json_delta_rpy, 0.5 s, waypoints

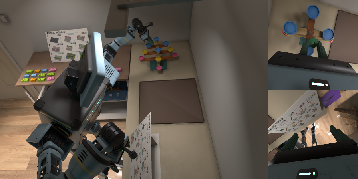R 431 -198 403, 0 0 -100, 0 -100 0, 110. L 197 800 259, 45 17 -88, 36 -93 0, 28. Base. Camera 727 -471 1274, -35 56 -75, 91 39 -12

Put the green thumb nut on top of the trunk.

{"right": {"position": {"x": -0.1, "y": -0.4, "z": 0.2}}, "left": {"position": {"x": 0.5, "y": 6.4, "z": -2.0}, "rotation": {"roll": 0.3, "pitch": 0.2, "yaw": -0.5}, "grip": 0.18}}
